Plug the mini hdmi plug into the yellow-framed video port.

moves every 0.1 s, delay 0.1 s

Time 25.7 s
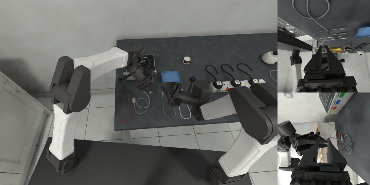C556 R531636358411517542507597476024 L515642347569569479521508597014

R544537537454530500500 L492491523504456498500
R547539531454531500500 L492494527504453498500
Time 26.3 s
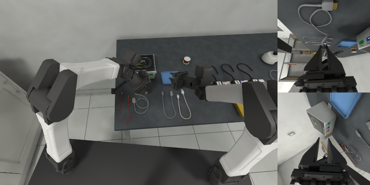C556 R546640375428538558490577437024 L509645349569572511474510596014

R554530500458535500500 L488499527502449499500
R555525494459535500500 L486507524501449500500
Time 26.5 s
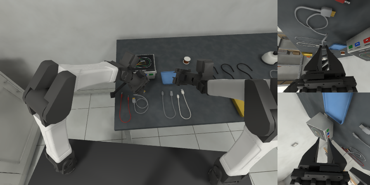C556 R552642378435547560481566428024 L507647352564573524455511589014

R555521489460536499500 L484513522499449502500
R555516484461536499500 L483512522499449502500
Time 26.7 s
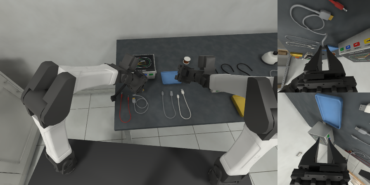C556 R558644379443555561471556422024 L506648354557574535439510578014

R554512478461537498500 L483507523499449502500
R553508472462537498500 L484506521499449502500
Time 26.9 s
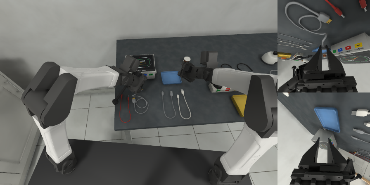C556 R564644380451563560460545420024 L504649356549575545425510565014

R552504468463537497500 L484508519499450502500
R547503466466534497500 L485509517499450502500
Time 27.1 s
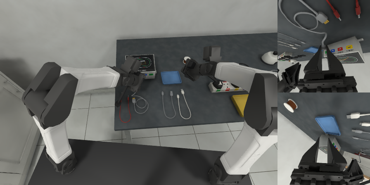C556 R570643379460571558449535422024 L502650358538576553413510549014

R540503466470529497500 L483509516499450503500
R529505470476522497500 L477514521498454503500
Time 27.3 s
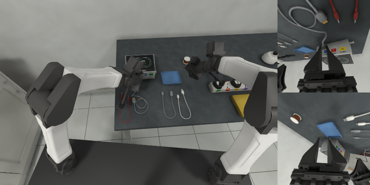C556 R576642377468578554438526426024 L501651361527576559406510532014

L472518527498460503500
L474520535
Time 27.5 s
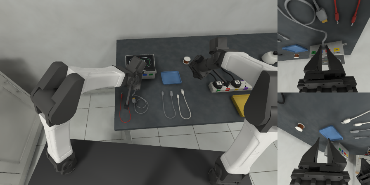C556 R582641374476584549429519432024 L499651364513577563401509509014

L479519538500482502500
L483515533
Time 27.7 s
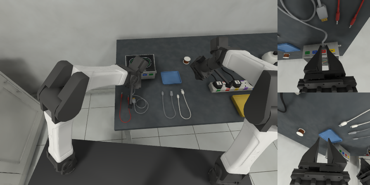C556 R582641371478586546427517433024 L497653366506577564400509499014

L489510524
hold
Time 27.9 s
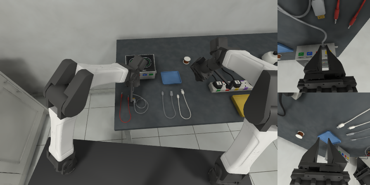C556 R583642370478587543427515434024 L494656371502577564401509492014

hold
L500501507501499500500
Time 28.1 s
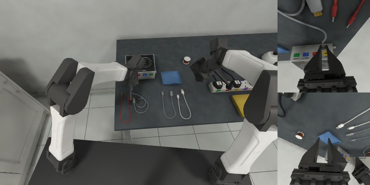C556 R583642369478588543426514434024 L493657373500577563401508490014

L500502508
L497503513501499501500
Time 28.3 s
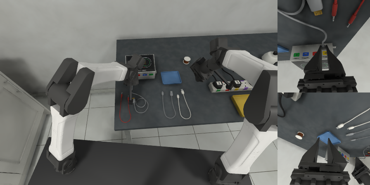C556 R583642369479588543426514434024 L493656373500577564401508490014

L494505519501499502500
L492505525502499502500
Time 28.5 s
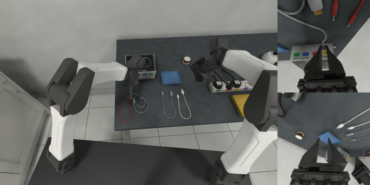C556 R583642369479588543426514434024 L493656374500577564401509490014

L491504529502498503500
L490504530502498503500
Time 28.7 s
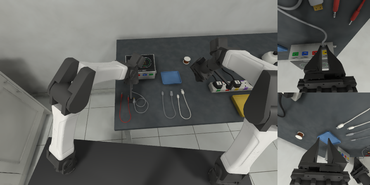C556 R583642369479588543426514434024 L492657376500577564401508489014

L491503530
R504503501498502500500 L493502523502499502500
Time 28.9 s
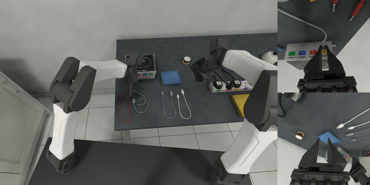C556 R583642369479588543426514434024 L491657380499576565401508489014

L494503514
hold
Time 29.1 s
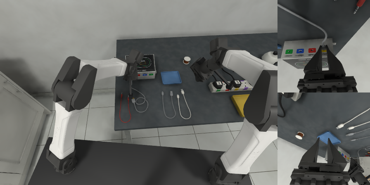C556 R583642369479588543426514434024 L491656383499575566401509488014

hold
hold
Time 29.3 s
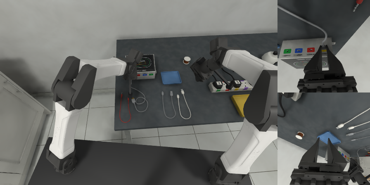C556 R583642369479588543426514434024 L491656384498575566401509488014

L500504507501500501500
L502503510502500501500
L503504512503501500500
L503504513
L503504511
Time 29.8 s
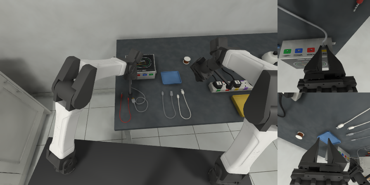C556 R583642369479588543426514434024 L491656384498575567401509488014

hold
hold
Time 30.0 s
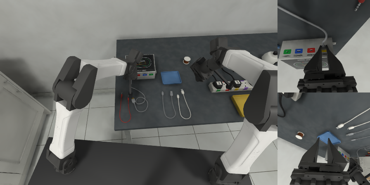C556 R583642369479588543426514434024 L491656384499574567401509488014

L501502508
hold
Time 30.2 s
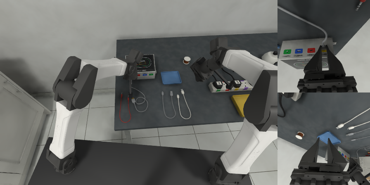C556 R583642369479588543426514434024 L491656385499574567401509489014

hold
L500503507501500501500
hold
L499504507500500501500
hold
L500501510502500500500
L502497513503499499500
L503492516505499498500
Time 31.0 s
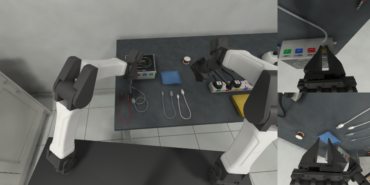C556 R583642369479588543426514434024 L491656385499574567401509489014

L505488519507499497500
L505488520
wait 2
L500484528510497497500
L495475540515494496500
L487453566526489494500
L480427591537482490500
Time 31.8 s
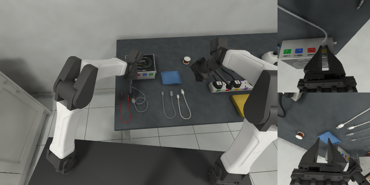C556 R583642369479588543426514434024 L491656385499574568401509488014

L474407604547476487500
L470390611555471485500
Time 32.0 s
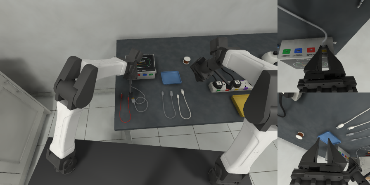C556 R583642369479588543426514434024 L490656387498574568401508488014

L470385612558472486500
L471382611558473488500
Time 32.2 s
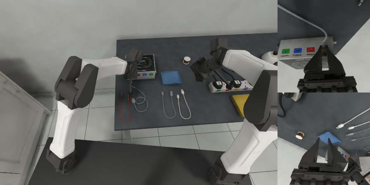C556 R583642369479588543426514434024 L490656388497573568401508487014

L471382613557476487500
L470383615555477485500
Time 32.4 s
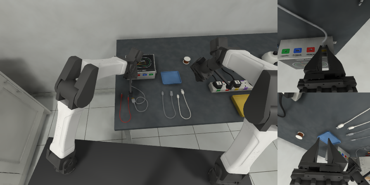C556 R583642370479588543426514434024 L490656388497573569401508487014

L471382614554476482500
L472382613554474479500
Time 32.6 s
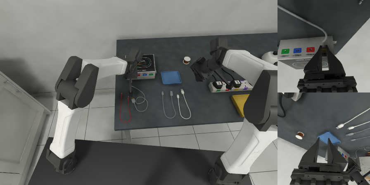C557 R584647370479588543425514435024 L491660390498573569401508488014

L472382612555474480500
L472382610557474482500
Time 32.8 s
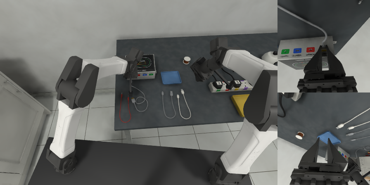C556 R583642370479588543426514434024 L489656389496573568401508487014

L472382610557475483500
hold
hold
R500500500500500500500 L500500500500500500500
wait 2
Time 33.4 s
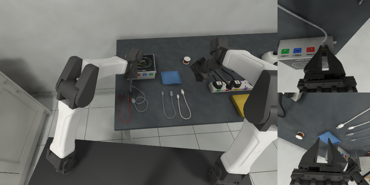C557 R584647370479588543425514435024 L491660390498573568401508488014

hold
hold
L495499503501499500500
L495500501500499501500
L495502498499499501500
L494503496498500501500
L494504493497500502500
L493505490496500502500
L493507488495501502500
L493508486494501502500
L493508485
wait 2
L494502495498500502500
L494498502501499501522
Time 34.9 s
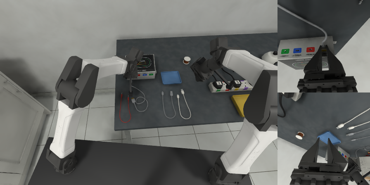C556 R583642369478588543426514434024 L491656387498574567401508488014

L494496504
L495496504501499500500
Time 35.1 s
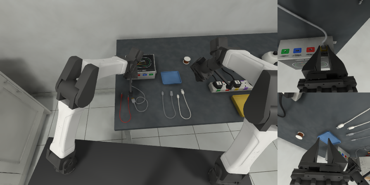C556 R583642369478588543426514434024 L491656387498574567401508488031

hold
hold
L496496504501499500500
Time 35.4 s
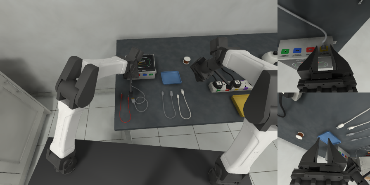C556 R583642369478588543426514434024 L491656387498574567401508488036

L496495502
L497488498
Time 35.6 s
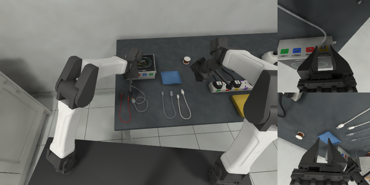C556 R583642369478588543426514434024 L491656387498574567401508488036

L497479493501498500500
L497469487
L497459481
L499446478499499498500
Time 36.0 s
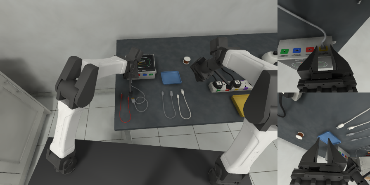C556 R583642369478588543426514434024 L491655387498574567401508488036

L504440476496500496500
L505443471492501496500
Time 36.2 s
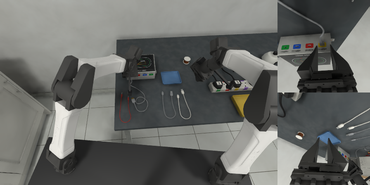C556 R583642369478588543426514434024 L490650385498574567401508488036

L506448469489501496500
L505454470489501496500
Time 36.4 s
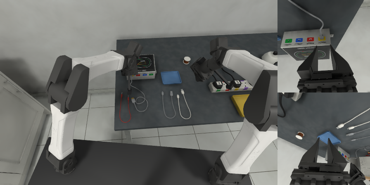C556 R583642369478588543426514434024 L491644382498575566401509487036

L503462470489501497500
L502471474
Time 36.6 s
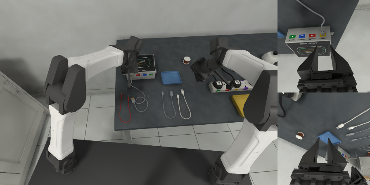C556 R583642369478588543426514434024 L491638380500577563401510488036

hold
hold
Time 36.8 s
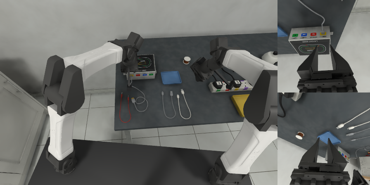C556 R583642369478588543426514434024 L491635377500580560401510487036

hold
hold
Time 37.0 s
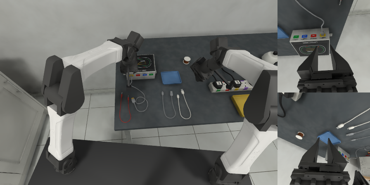C556 R583642369478588543426514434024 L491635375500582557401508487036

hold
hold
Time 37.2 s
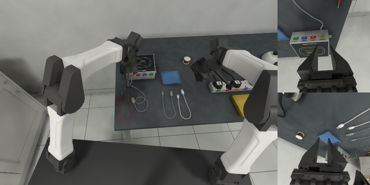C556 R583642369478588543426514434024 L490635374499583556401508487036

hold
hold
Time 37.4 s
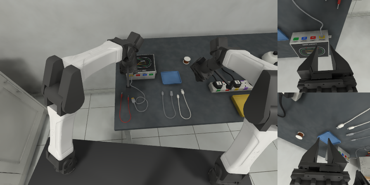C556 R583642369478588543426514434024 L490635374499583556401507487036

hold
hold
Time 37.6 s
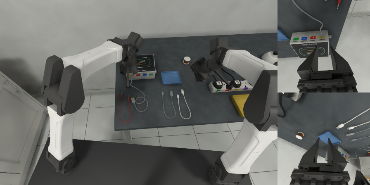C556 R583642369478588543426514434024 L490635374499583556401507487036

hold
hold
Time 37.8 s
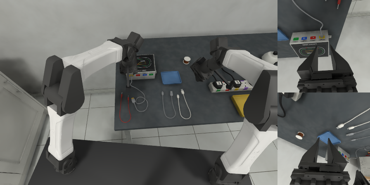C556 R583642369478588543426514434024 L490635374499583556401507487036

hold
hold
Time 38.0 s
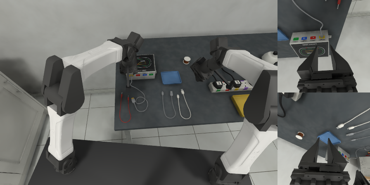C556 R583642369478588543426514434024 L490635374499583556401507487036

done
